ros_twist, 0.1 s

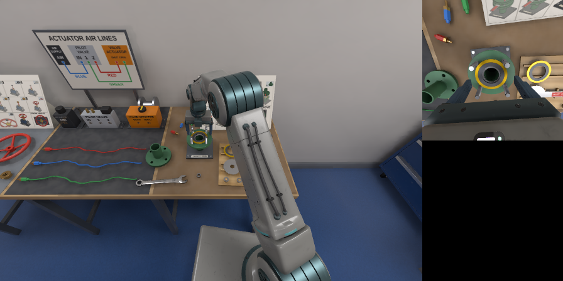R 580 303 129, 0 1 -100, 14 -99 -1, 96. Base. Camera 1 162 741, 65 10 -75, 14 -99 0

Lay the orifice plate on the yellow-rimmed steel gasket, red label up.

twist: {linear: {x: -0.044, y: -0.105, z: 0.075}, angular: {x: -0.01, y: 0.07, z: 0.44}}
gripper: {position: 0.096}
cmd_vel: {linear: {x: 0.000, y: 0.000}, angular: {z: 0.00}}
